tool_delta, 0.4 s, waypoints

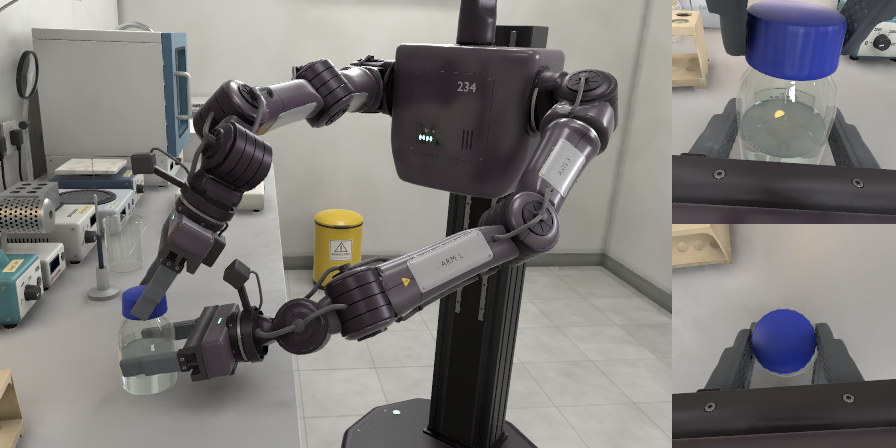R -223 315 680, -53 84 -12, -22 0 98, 52. L -232 388 680, -98 20 2, 2 0 100, 68. Camera 436, 1 30 95, 100 -3 0

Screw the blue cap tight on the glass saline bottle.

R499500501500500500518 L499499500500500500490
